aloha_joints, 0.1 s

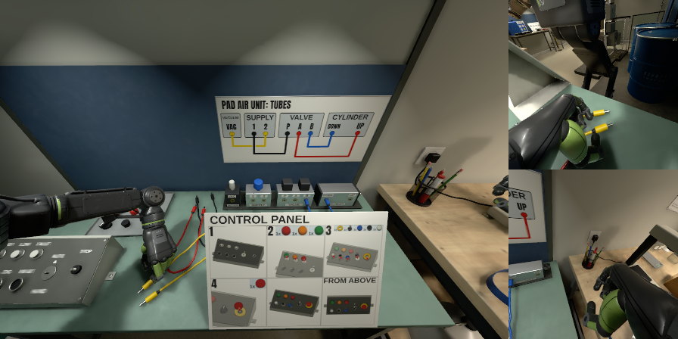R joints 144 103 -105 117 -107 97 -121, 358 -503 308, 19 21 -96, 71 -71 -1, 11, tips 17 28 106, 17 66 107, 6 44 74, -10 40 66, -21 39 60. L joints 91 51 -122 88 128 -90 -93, 317 306 32, -38 30 -87, 63 78 -1, 14, tips 17 -26 107, 17 -68 108, 6 -44 75, -10 -40 66, -21 -39 59. Torso joints 443. Base. Head 0 37. Camera 109 -1 576, 80 1 -60, 1 -100 0
[1.591, 0.889, -2.131, 1.541, 2.236, -1.570, -1.626, 0.15, 0.017, -0.026, 0.107, 0.017, -0.068, 0.108, 0.006, -0.044, 0.075, -0.010, -0.040, 0.066, -0.021, -0.039, 0.059, 2.520, 1.797, -1.830, 2.039, -1.866, 1.693, -2.119, 0.12, 0.017, 0.028, 0.106, 0.017, 0.066, 0.107, 0.006, 0.044, 0.074, -0.010, 0.040, 0.066, -0.021, 0.039, 0.060, 0.443, 0.000, 0.000, 0.000, 0.006, 0.645]

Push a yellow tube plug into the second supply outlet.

[1.590, 0.895, -2.130, 1.550, 2.227, -1.557, -1.622, 0.15, 0.017, -0.026, 0.107, 0.017, -0.067, 0.108, 0.006, -0.044, 0.075, -0.010, -0.040, 0.066, -0.021, -0.040, 0.059, 2.520, 1.798, -1.829, 2.039, -1.866, 1.694, -2.120, 0.12, 0.017, 0.028, 0.107, 0.017, 0.066, 0.107, 0.006, 0.044, 0.074, -0.010, 0.040, 0.066, -0.021, 0.039, 0.060, 0.443, 0.000, 0.000, 0.000, 0.006, 0.645]
